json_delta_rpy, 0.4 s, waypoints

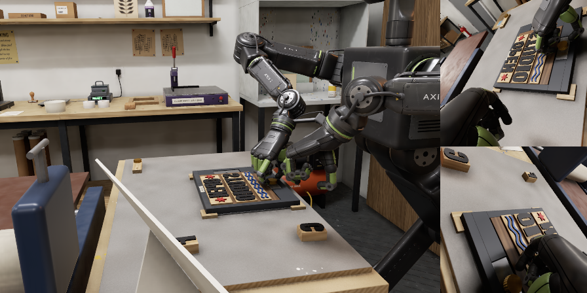R 356 6 33, 0 -1 -100, 80 59 -1, 21, tips 16 22 107, 17 72 108, 6 43 74, -10 41 65, -22 39 59. L 358 240 106, 0 0 -100, -71 71 0, 21, tips 16 -22 107, 17 -71 108, 6 -44 74, -10 -40 66, -21 -39 59. Base. Camera 657 906 386, -17 -95 -26, -98 18 -2

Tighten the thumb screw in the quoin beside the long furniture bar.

{"right": {"position": {"x": 1.5, "y": 2.9, "z": 0.1}, "rotation": {"roll": 0.8, "pitch": -0.3, "yaw": 39.8}, "thumb": {"thumb_x": -0.5, "thumb_y": 0.2, "thumb_z": 0.7}, "index": {"index_x": -0.3, "index_y": 0.1, "index_z": 0.0}, "middle": {"middle_x": 0.0, "middle_y": 0.2, "middle_z": 0.5}, "ring": {"ring_x": 0.0, "ring_y": -1.0, "ring_z": 1.0}, "little": {"little_x": 0.3, "little_y": 0.0, "little_z": 0.1}}, "left": {"position": {"x": 0.0, "y": 0.2, "z": 0.0}, "thumb": {"thumb_x": -0.1, "thumb_y": 0.1, "thumb_z": 0.0}, "middle": {"middle_x": 0.0, "middle_y": -0.2, "middle_z": -0.7}, "ring": {"ring_x": 0.0, "ring_y": 0.0, "ring_z": -0.7}, "little": {"little_x": 0.3, "little_y": 0.0, "little_z": 0.0}}, "base": {"forward": 0.0, "left": -0.1, "turn_left": 0.0}}
